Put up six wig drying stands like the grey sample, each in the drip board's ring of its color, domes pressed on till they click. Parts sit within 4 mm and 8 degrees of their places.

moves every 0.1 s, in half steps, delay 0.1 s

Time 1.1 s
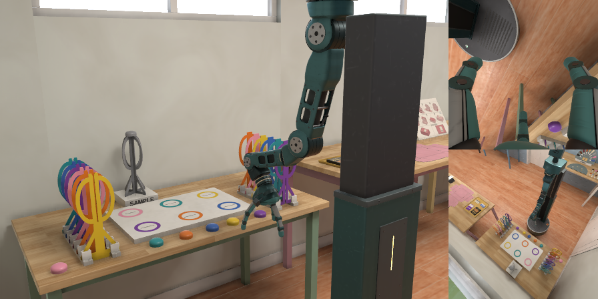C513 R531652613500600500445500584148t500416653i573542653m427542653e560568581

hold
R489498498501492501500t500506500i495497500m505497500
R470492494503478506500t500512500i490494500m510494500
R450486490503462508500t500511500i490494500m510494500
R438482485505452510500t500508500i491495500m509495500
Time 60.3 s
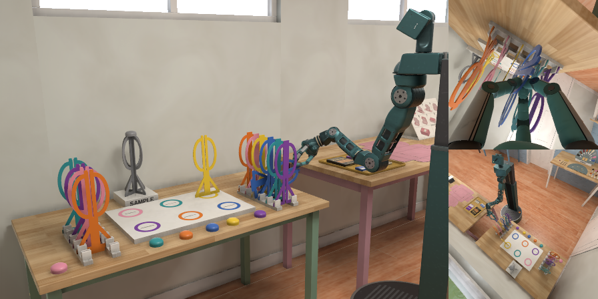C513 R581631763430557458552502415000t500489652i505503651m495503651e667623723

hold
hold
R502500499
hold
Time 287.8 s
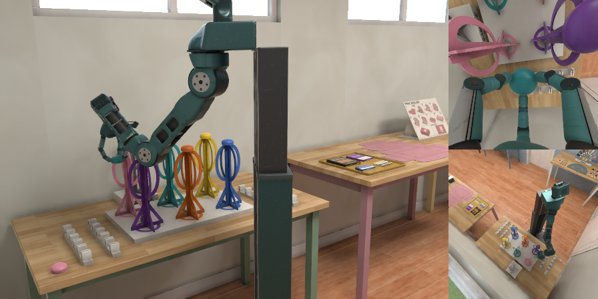C513 R388591662502599512490512401046t500468652i528516652m474515652e430579615

R563454601500510502500i481487492
R568466602498514502500i481487492
R572474603496518501500i481487492
R576482604492522501500i481487492
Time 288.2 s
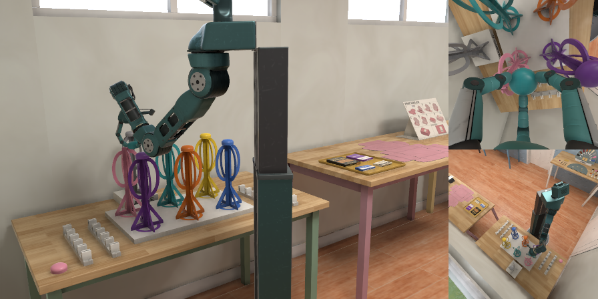C513 R402584683501600509481509402046t500468652i528516652m474515652e433574630

R577484602491522503500i481487492
R579488600491522503500i481487492
R577490598493524503500i481487492
R571496587496522501500i481487492
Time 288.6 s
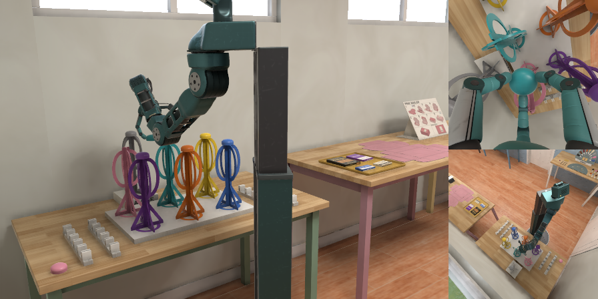C513 R418581703501600502465502406046t500468652i528516652m474515652e441567645

R561502573496516501500i481487492
R544508552498512502500i481487492
R527512533i481487492
R512510512502504500500i481487492m519488492
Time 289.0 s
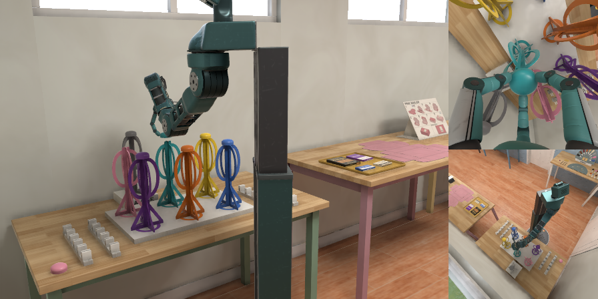C513 R427583715500600500456500410046t500468652i528516652m474515652e447562652

Ri481487492m519488492
Ri481487492
R500500500i481487492
Ri481486492
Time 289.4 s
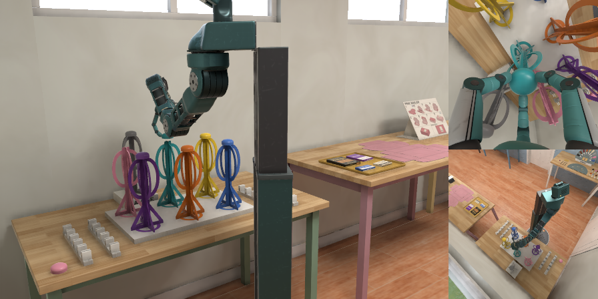C513 R428583716500600501456500410046t500468652i528516652m474515652e447563652

R498510500i481486492
R496518499i481486491m519488491
R496524499i481486491m519488491
R500522500i481486491m519488491
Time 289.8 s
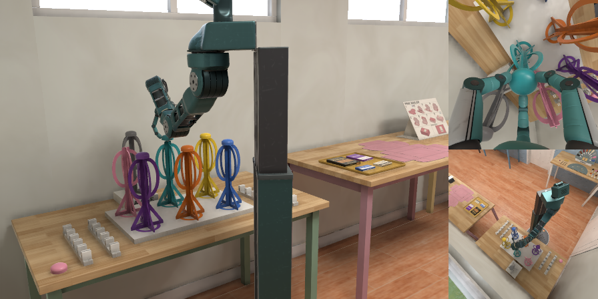C513 R427586716500600500456500410046t500468652i528516652m474515652e447564651

R500518500i481486491m519488491
R500510500i481486491m519488491
R500506500i482486491m519488491
Ri482486491m519488491
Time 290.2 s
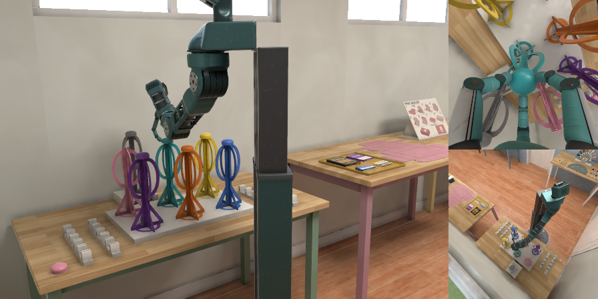C513 R427589716500600501456500410046t500468652i528516652m474515652e448565651

Ri482486492
Ri482486492
Rt500519493i478484489m522486489
R500504500t500527488i469479481m532481481
R500510500t500528487i467478480m533480480
R500516500t500528487i467478480m533480480
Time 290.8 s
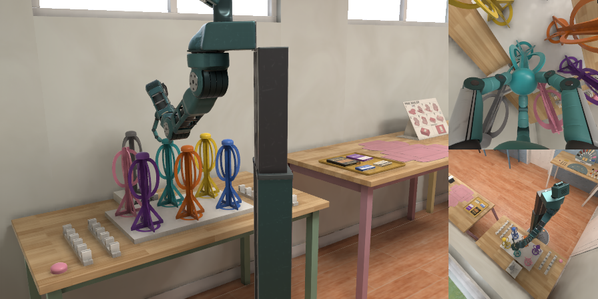C513 R427589716500600501456501410045t500469652i527516652m474515652e448566650

R500522498i468478480
R500526500i468478481m533480480
R498530500i468478481m533480480
R498530500
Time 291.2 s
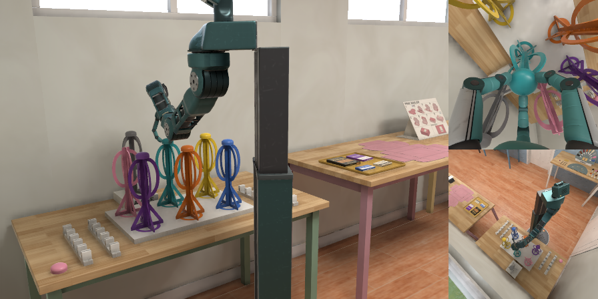C513 R428590716499600502456501410045t500469652i527516651m474515652e448566650

hold
hold
R498514500t500515495i481489493m518489492
R498502500t500500501i499500500m501500500
R500500500t500499500i501500500m499500500
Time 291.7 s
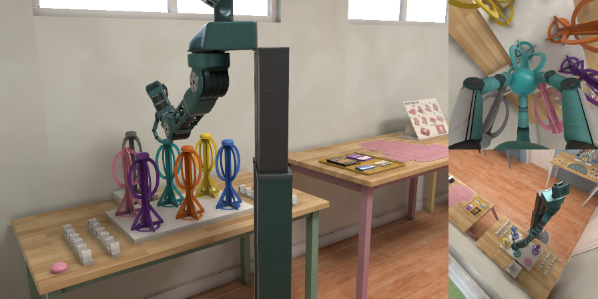C513 R427590716499600501456501410046t500468652i528516652m474515652e448566650

Rt500499500i501500500m499501500
Rt500499499i501500500m499501500
Rt500498500i501501500m498501500
Rt500491500i507504500m491505500
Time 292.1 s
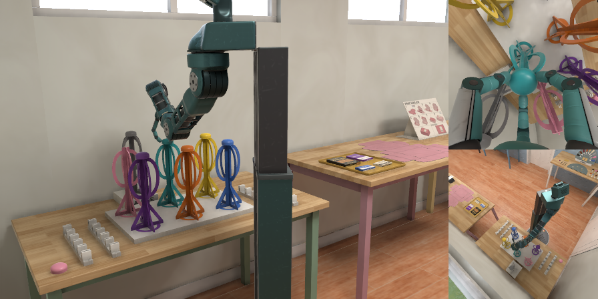C513 R428589716500600501456500410051t500466652i530517652m472516652e448566650

Rt500488500i509505500m490506500
Rt500492500i507504500
Rt500498500
R498486498
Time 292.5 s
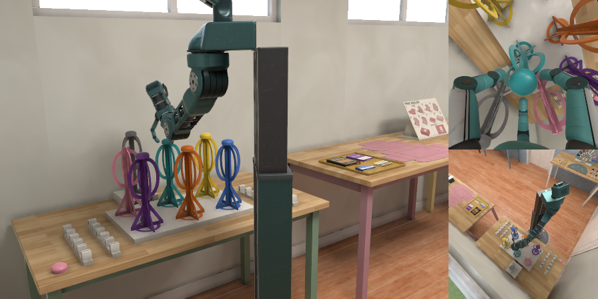C513 R427590716500600500456500410071t500455652i538522652m462522653e448566650

R496464497
R484450483502492498500
R462450457503480494500
R441464428506470491500
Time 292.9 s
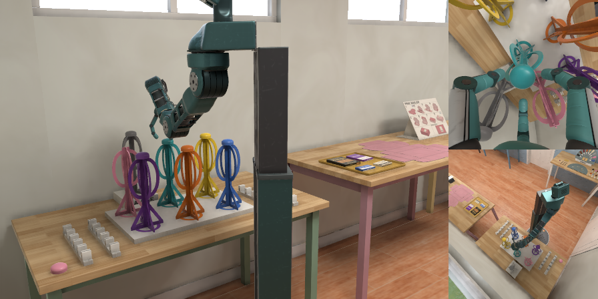C513 R426583714500600502459502409072t500456652i538522652m461522652e445564650

R426480405506464489500
R422496392506460491500
R423510390503460492500
R426518393501460492500
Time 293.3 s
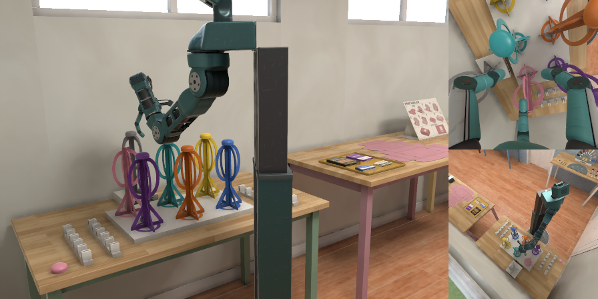C513 R411579694506600507484508402072t500456652i538522652m461522652e436571637

R426522393499460494500
R427526391497460493500
R427532391497460495500
R428540395497460495500
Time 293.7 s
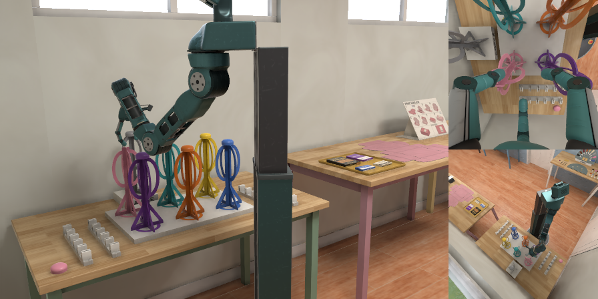C513 R396584672509599509513508401072t500456652i538522652m461522652e430577622

R431552400495460495500
R436562405492460497500
R440570405492462499500
R445574404492462499500
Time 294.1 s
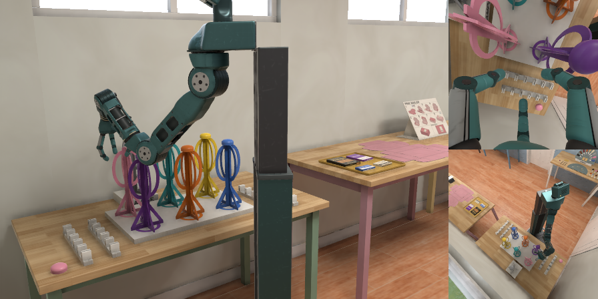C513 R382595651509599508541504409072t500456652i538522652m461522652e430582610

R449574403492462499500
R451574401492462499500
R454574399494462499500
R456574400494462501500
